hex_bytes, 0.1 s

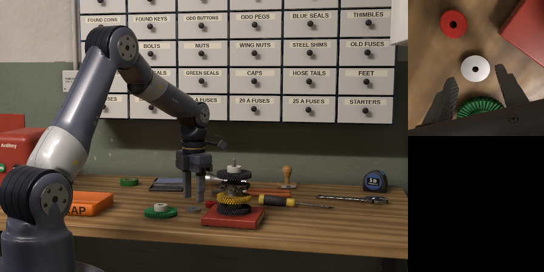R -29 361 1495, -1 100 0, 58 0 -81, 50. Camera 406, 0 13 99, 100 0 0

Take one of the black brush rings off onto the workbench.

8037FB6DC8008008008A9
